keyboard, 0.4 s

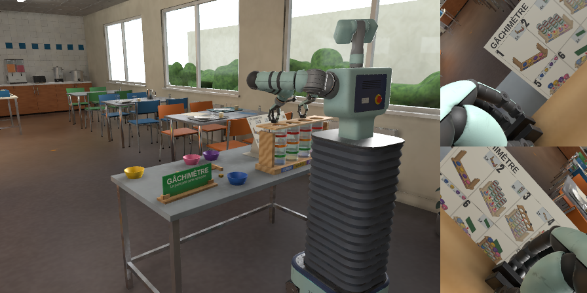R 544 339 2118, 4 100 -5, -64 6 77, 15, tips 12 26 104, 16 53 105, 3 54 105. L 330 340 1945, 4 100 -5, 63 -7 -78, 15, tips 12 -26 104, 22 -53 105, 2 -54 105. Base. Camera 621, 0 25 97, 100 1 0

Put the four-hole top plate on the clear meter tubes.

R> d2 f4 s1 x15 L> d2 f4 s1 x15 index 0 -1 0 middle 0 0 1
